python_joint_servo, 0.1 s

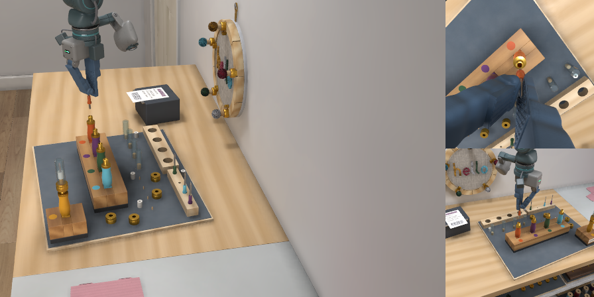R joints -40 32 104 0 43 83, 446 349 202, 0 0 -100, 68 73 1, 2. Torso joints 249. Base. Camera 625 -999 822, 11 86 -51, 99 -10 4
arm.servo_j([-0.698, 0.566, 1.813, 0.000, 0.754, 1.450])
arm.gripper.move(0.002)
torso.move(0.249)
base.move(0.000, 0.000, 0.000)

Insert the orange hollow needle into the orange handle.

arm.servo_j([-0.699, 0.569, 1.812, -0.005, 0.755, 1.454])
arm.gripper.move(0.000)
